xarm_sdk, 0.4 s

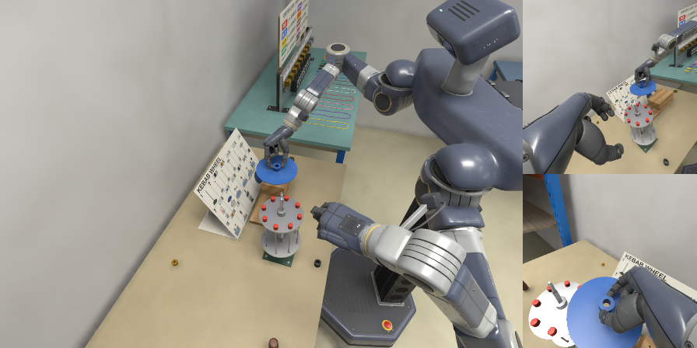R 469 -70 1081, -7 49 -87, 99 13 -1, 13, tips 15 27 124, 15 66 125, 6 45 62, -10 43 56, -22 42 51. L 333 291 1237, 0 -42 -91, -79 55 -25, 50, tips 14 -14 124, 24 -79 126, 6 -80 125, -10 -40 66, -21 -39 60. Base. Camera 460 648 1753, 6 -71 -71, -100 -5 -4
right.set_servo_cartesian([469.3, -70.0, 1080.9, -179.6, -29.4, 97.4])
right.set_gripper_position(113)
right.move_thumb(14.9, 27.4, 124.2)
right.move_index(14.9, 65.6, 125.2)
right.move_middle(6.2, 44.9, 62.4)
right.move_ring(-10.0, 43.2, 55.6)
right.move_little(-21.9, 42.0, 50.6)
left.set_servo_cartesian([333.3, 291.5, 1236.6, -164.4, -19.3, -130.1])
left.set_gripper_position(446)
left.move_thumb(14.4, -14.2, 124.3)
left.move_index(23.8, -79.5, 125.5)
left.move_middle(6.0, -79.5, 125.1)
left.move_ring(-10.0, -40.3, 65.9)
left.move_little(-21.4, -38.8, 59.7)
base.move(0.0, 0.0, 0.0)

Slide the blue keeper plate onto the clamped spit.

right.set_servo_cartesian([492.0, -39.0, 1111.2, -179.5, -29.8, 89.8])
right.set_gripper_position(0)
right.move_thumb(16.8, 47.2, 118.2)
right.move_index(18.6, 45.8, 118.3)
right.move_middle(6.2, 44.9, 62.3)
right.move_ring(-10.1, 43.5, 55.5)
right.move_little(-21.4, 41.5, 51.0)
left.set_servo_cartesian([333.1, 291.6, 1236.7, -164.4, -19.3, -130.1])
left.set_gripper_position(444)
left.move_thumb(14.5, -14.2, 124.3)
left.move_index(23.5, -79.9, 125.5)
left.move_ring(-10.1, -40.4, 66.0)
left.move_little(-20.8, -39.1, 59.0)
base.move(0.0, 0.1, 0.0)
